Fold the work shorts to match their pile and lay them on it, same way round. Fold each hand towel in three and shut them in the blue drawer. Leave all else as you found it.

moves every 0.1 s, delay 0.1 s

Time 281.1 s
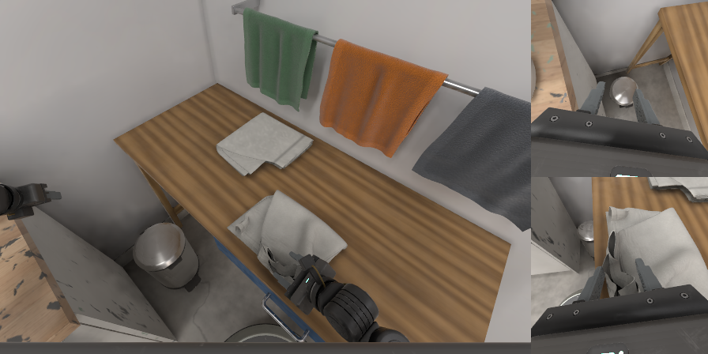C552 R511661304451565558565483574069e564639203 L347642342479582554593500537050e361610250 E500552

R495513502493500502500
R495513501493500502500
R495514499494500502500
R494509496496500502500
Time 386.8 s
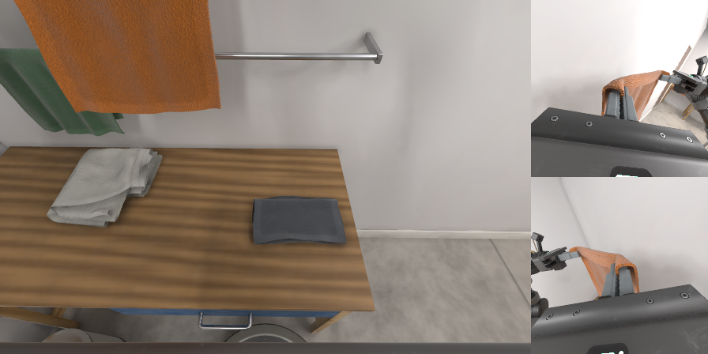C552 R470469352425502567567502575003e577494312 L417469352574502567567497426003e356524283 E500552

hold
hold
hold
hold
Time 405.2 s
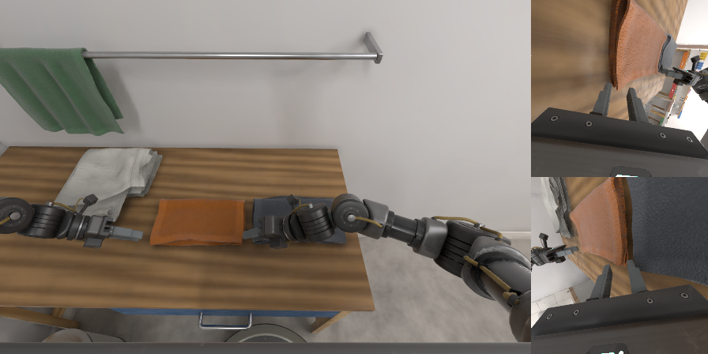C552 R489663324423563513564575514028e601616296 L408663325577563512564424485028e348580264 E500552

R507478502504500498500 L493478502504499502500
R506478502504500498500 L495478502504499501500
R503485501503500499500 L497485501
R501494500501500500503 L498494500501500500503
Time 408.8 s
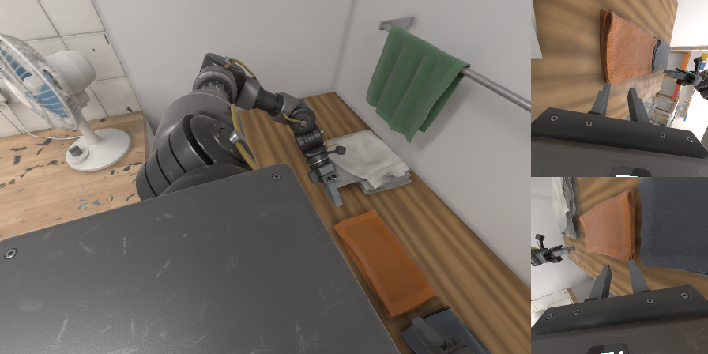C551 R576655284477564574548573451031e607613172 L535655359551563441516426434031e449575380 E561551

E333504
E336504
E348503
E369503
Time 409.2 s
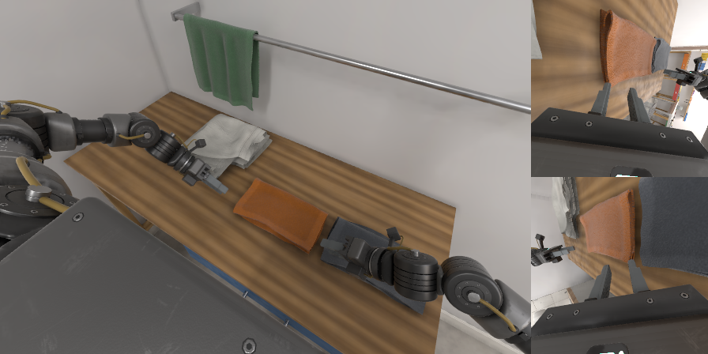C551 R526655321436564543568573492031e621613254 L447655353576563486554426459031e367574316 E522552

E397502
E430502
hold
hold
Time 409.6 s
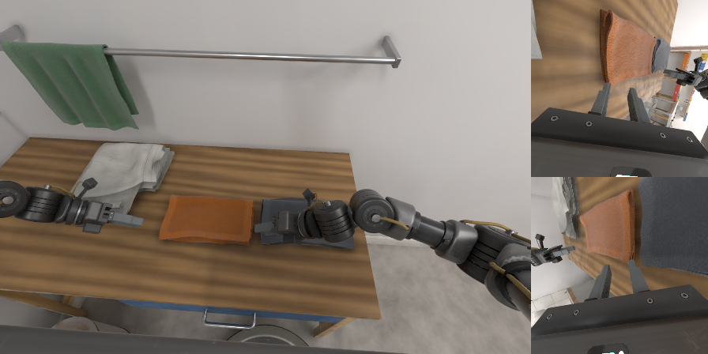C552 R493655325425564517566573517031e605613296 L407655327576563514565426480031e346574263 E501552

hold
hold
hold
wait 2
R500497505504500500500 L505497505504500500500
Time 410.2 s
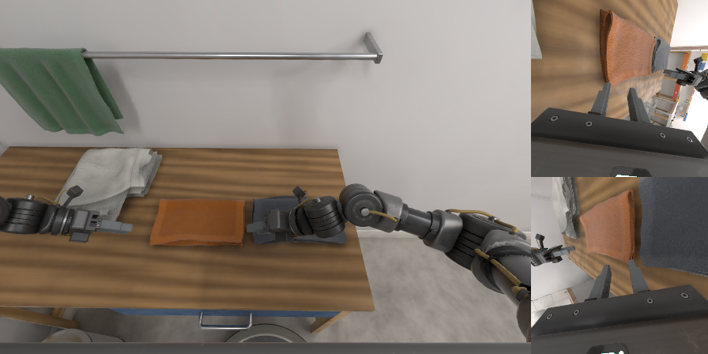C552 R491655325425564516566573518031e604613298 L406655325576563516565426482031e345574260 E500552

R501494511508500500500e503497501 L509494511508500500500
R501489517513500500500e504497500 L515490518513500500500
R502486521517500500503e504499498 L519487523517500500503
R502485523519500500500e504502495 L522485525519500500500
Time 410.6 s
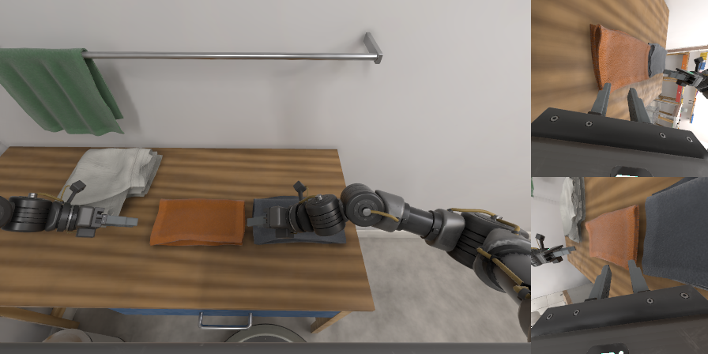C552 R491651331425560526566569530031e605612298 L411651332576560526565430470031e346575260 E500552

R502485524519500500504e504503494 L522484525519500500504
R501485525519500500500e503503494 L522484526519499500500
R501485525520500500500e502504494 L521484526519499500500
R501484524519500501500 L521484526519499500500
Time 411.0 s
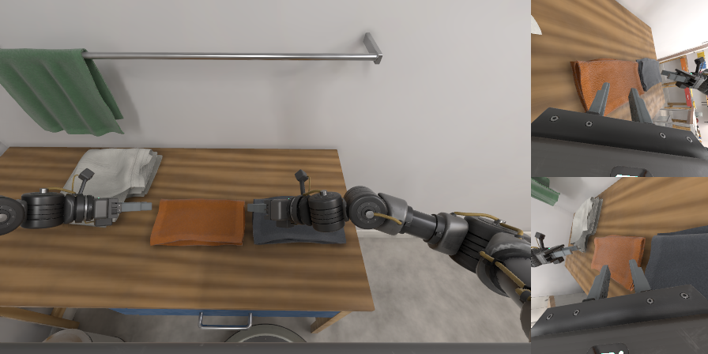C552 R492645341425552541566559547035e606613296 L419645342575552541566441453035e347578261 E500552

R502484523519500501503 L522484526520500500503
R502483523519500500500 L522484525519500500500
R502484523520500500500 L521484524519500500500
R501483523520500501500 L521483525519499500500
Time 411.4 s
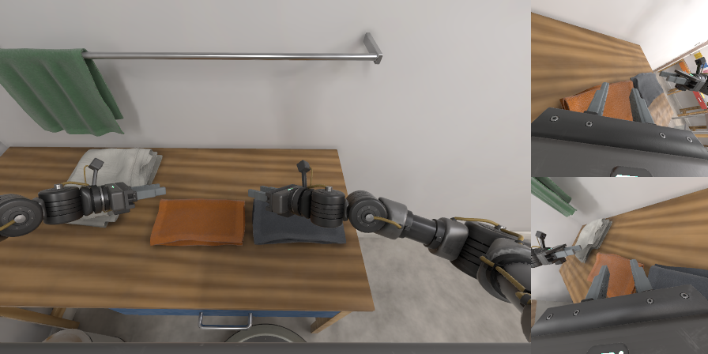C552 R492638350424539552565545561038e606615294 L428639352575539553566455439038e349584264 E500552

R501484523519500501503 L521483525519499500503
R501483523519500500500 L521483524519499500500
R502483523519500500500 L521484524519499500500
R502483522519500500500 L522484524519500500500
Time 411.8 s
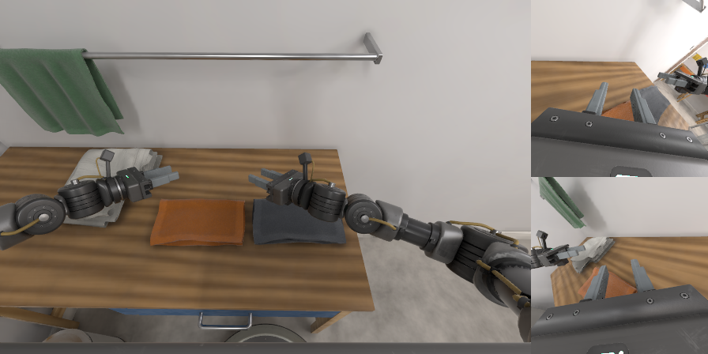C552 R493632360424524560565527571041e605617293 L437632362575524562566473430041e354591269 E500552

R502483522519500500503 L522483524519500500503e516517516
R501483522519500500500 L522482524519500500500e517516517
R501484520519499501500 L521483522518499500500e518516517
R501486517516499501500 L517486519516499500500
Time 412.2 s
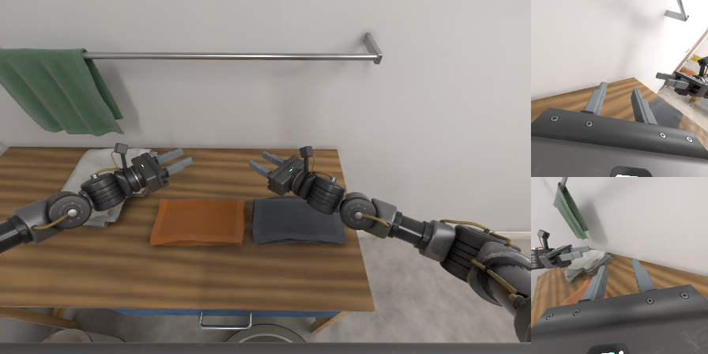C552 R493625368423507564564508576044e602617294 L445625372575507566566492426044e361598275 E500552

R501490512511500500500 L512490513512499500500
R501493506506501500500 L507494507
L502498502502500500500
hold
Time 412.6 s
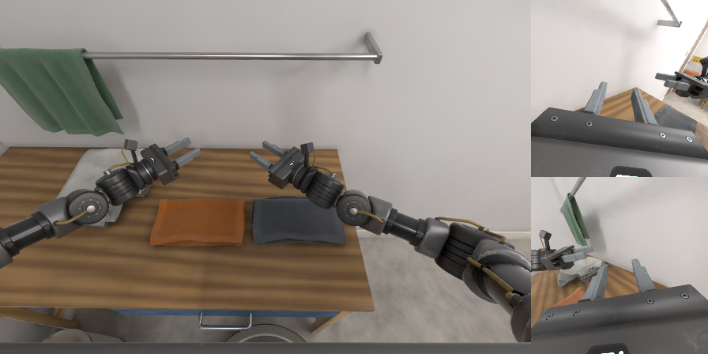C552 R494622372424500565565500576044e601618294 L449622376574500567567500426044e365601278 E500552

hold
hold
B500500498
R500500500 B500500491
B500500480
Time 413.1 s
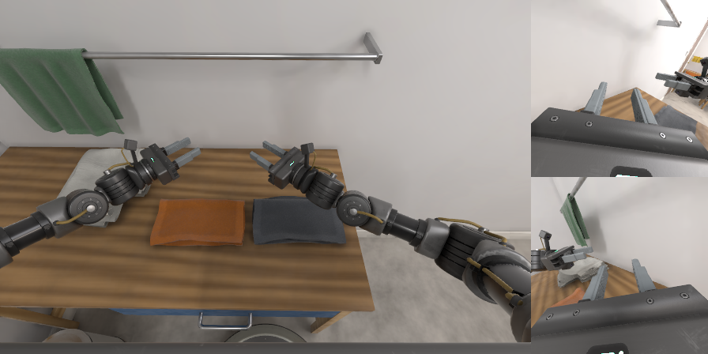C552 R494622372424500565565500576044e601618294 L448623375574500567567500426044e365601279 E500552

L502500500 B500500468
R502500500 B500500457
B500500448
R502500500 L502499500 B500500440
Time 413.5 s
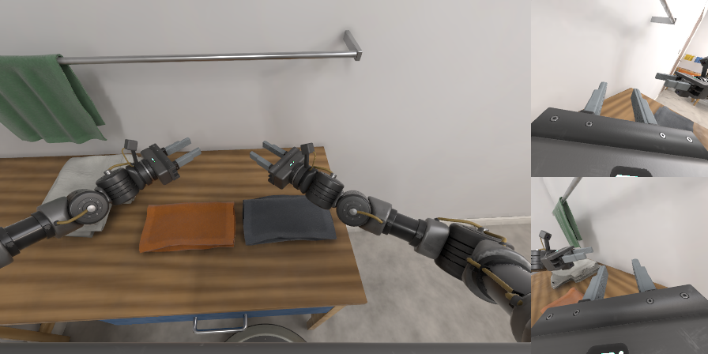C552 R494622372424500565565500576044e603618292 L449623375574500567567500426044e366601281 E500552

B500500433
R501500500 L501499500 B500500427
L501500500 B500500422
R501500500 B500500417
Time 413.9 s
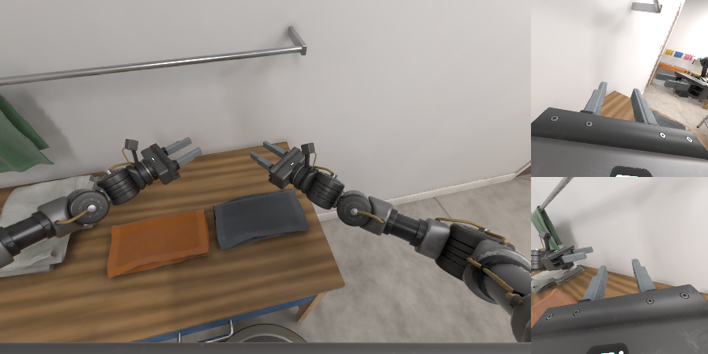C552 R494623372424500565565500576044e603618291 L449623376574500567567500426044e367601282 E500552

L501500500 B500500415
B500500415
B500500416
B500500418
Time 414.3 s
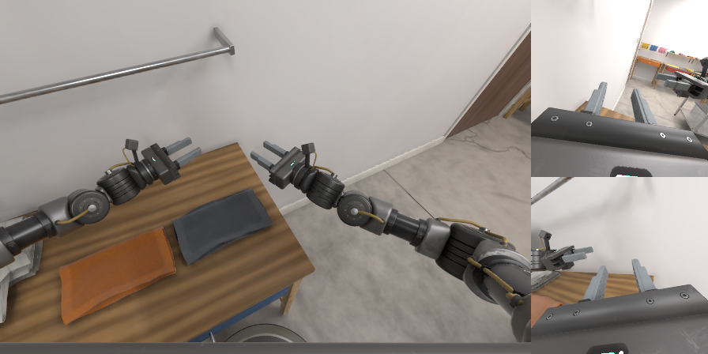C552 R494623372424500565565500576044e603618291 L449623376574500567567500426044e367601282 E500552

B500500421
B500500426
B500500433
B500500441
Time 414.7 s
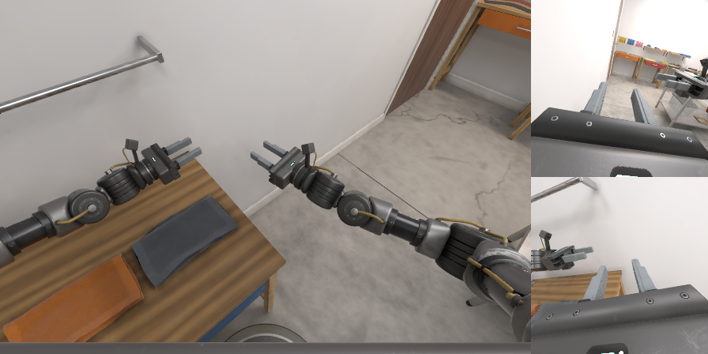C552 R494623372424500565565500576044e603618292 L449623376574500567567500426044e366601281 E500552

B500500450
L498500499 B500500458
R499500500 B500500470
B500500480
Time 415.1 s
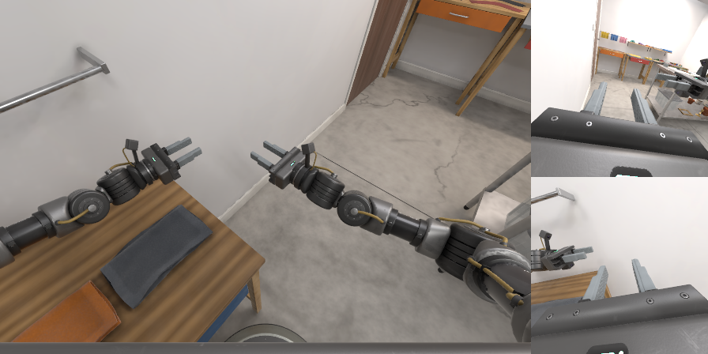C552 R494623372424500565565500576044e602618293 L449623376574500567567500426044e365601279 E500552

R498499500 B499500491
L498500499 B493500498
R498499499 B480500501
B464500500
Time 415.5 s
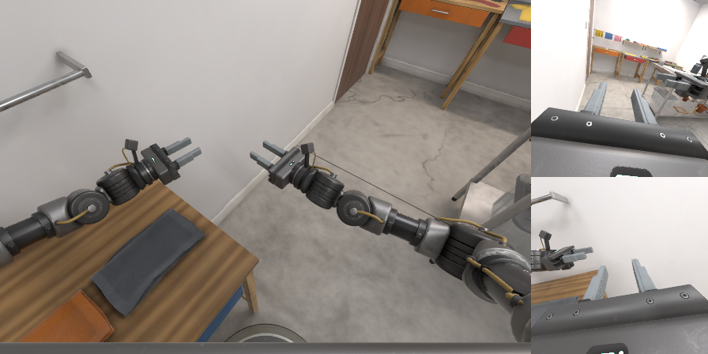C552 R494623371424500565565500576044e601617292 L449623375574500567567500426044e365601275 E500552

B451500500
B442500500
B439500500
B441500500
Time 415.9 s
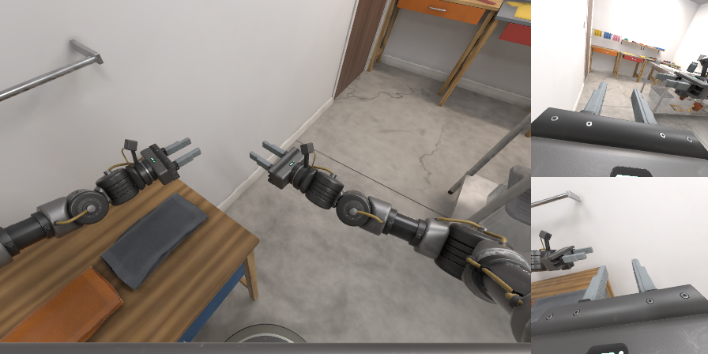C552 R493622372424500565565500576044e601618292 L449622376574500567567500426044e365601275 E500552

B448500500
B459500500
B473500499
B488500500
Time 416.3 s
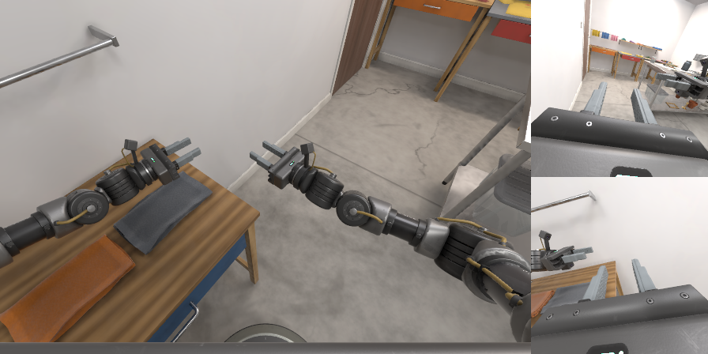C552 R494622372424500565565500576044e601618294 L449622376574500567567500426044e365601278 E500552

L500502504 B498500504
B501500512
B501500522
L498499498 B500500530
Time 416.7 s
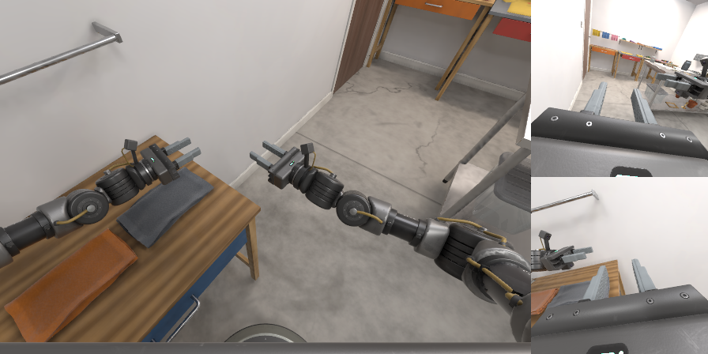C552 R493623371424500565565500576044e600618294 L448623375574500567567500426044e364601276 E500552

R498498497 B500500538
B500500545
R499501501500499500500 B500500553
L500501501 B500500560
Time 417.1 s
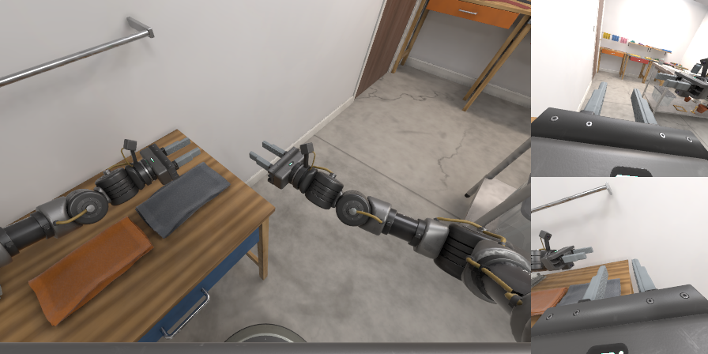C552 R493622372424500565565500576044e599618297 L448623376574500567567500426044e363601275 E500552

L499500499 B500500566
Re500498502 B500500571
R499499499 L499499498 B500500576
B500500580
